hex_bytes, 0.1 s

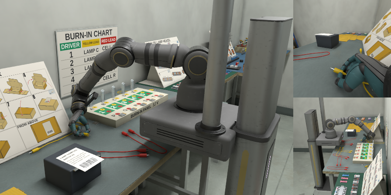R -224 494 979, 55 72 -43, -58 -4 -81, 1, tips 15 29 90, 16 47 91, 5 36 57. Base. Camera 499, 1 32 95, 100 -2 0

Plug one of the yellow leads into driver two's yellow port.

8458047B9800800800FFF8007EE8077FF81380D800800800800800800
